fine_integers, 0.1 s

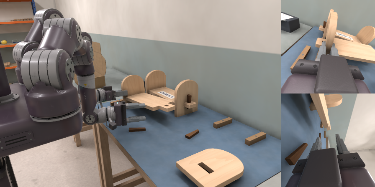R 429 -24 88, 91 -42 -3, 5 3 100, 49. L 484 251 92, 99 -1 -11, 1 -99 14, 18. Base. Camera -19 -761 476, 49 81 -33, 85 -53 -5
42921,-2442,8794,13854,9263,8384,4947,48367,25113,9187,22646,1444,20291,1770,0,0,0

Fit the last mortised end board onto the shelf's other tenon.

41913,-8147,9365,15435,7044,6202,4947,48300,25275,8988,22706,1587,20194,0,-4,-7,0
